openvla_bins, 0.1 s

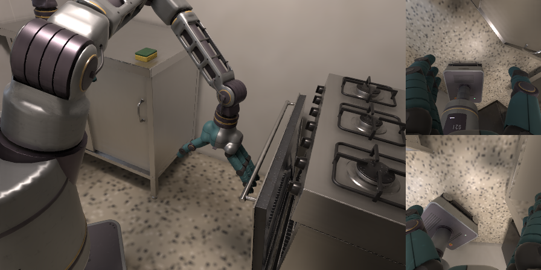R 45 140 1098, -14 79 59, 90 35 -25, 202, tips 0 -152 211, 37 162 208, 0 160 209, -37 159 211. L -594 -241 1163, -8 81 58, 94 -14 32, 202, tips 0 120 232, 37 -117 234, 0 -117 234, -37 -117 234. Camera 1386, 8 -81 -58

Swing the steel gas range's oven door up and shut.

137 129 123 129 126 130 255 128 128 128 128 128 128 128 128 128 128 128 128 128 128 128 128 128 128 255 128 128 128 128 128 128 128 128 128 128 128 128
